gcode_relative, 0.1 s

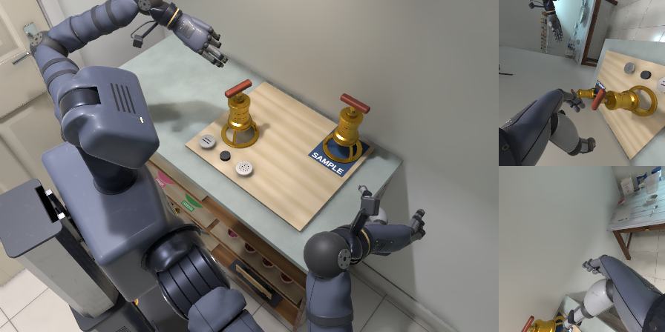R 456 -331 352, 75 56 -36, 51 -83 -22, 96, tips 15 -12 123, 21 106 124, 4 106 125, -13 107 122, -28 104 102. L 462 307 294, 61 -3 -79, -4 100 -7, 61, tips 15 -9 124, 24 -84 125, 7 -84 125, -10 -40 65, -21 -39 59. Base. Camera -1 -492 1030, 35 47 -81, 80 -59 0

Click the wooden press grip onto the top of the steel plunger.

T2 G91 G1 X-3.9 Y13.7 Z-0.4 A-0.1 B-3.3 C0.0 S60.5
